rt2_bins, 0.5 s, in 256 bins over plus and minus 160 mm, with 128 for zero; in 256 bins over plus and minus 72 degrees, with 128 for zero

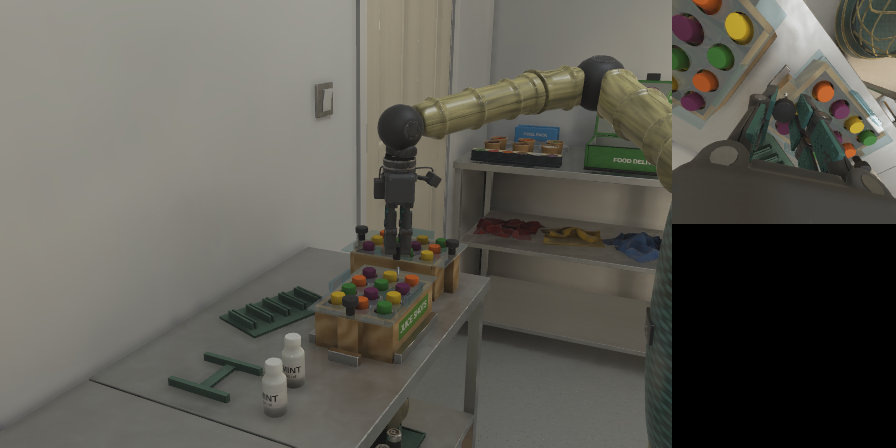R 624 -364 967, 1 0 -100, -32 95 0, 27. Base. Camera 316 845 1399, 33 -90 -30, -94 -34 -1

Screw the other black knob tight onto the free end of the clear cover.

0 127 128 120 128 128 133 211 128 128 128
